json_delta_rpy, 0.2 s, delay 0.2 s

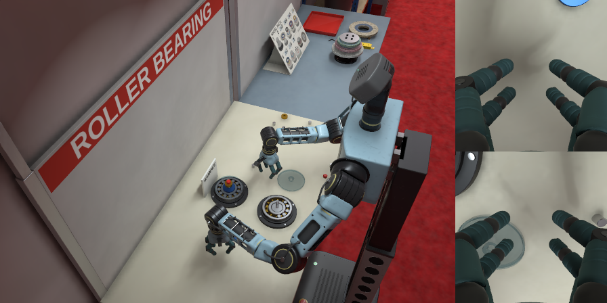R 430 -122 73, -1 0 -100, 92 -38 -1, 44, tips 18 -30 131, 19 30 131, -19 30 131, -19 -30 131. L 470 331 83, 0 0 -100, -87 -49 0, 37, tips 18 27 131, 19 -27 131, -19 -26 131, -19 26 131. Base. Camera 49 1047 1499, 31 -62 -72, -92 -40 -5

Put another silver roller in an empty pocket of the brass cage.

{"right": {"position": {"x": 25.9, "y": -21.0, "z": -6.6}, "rotation": {"roll": 0.0, "pitch": 0.1, "yaw": 2.4}, "grip": 0.40}}
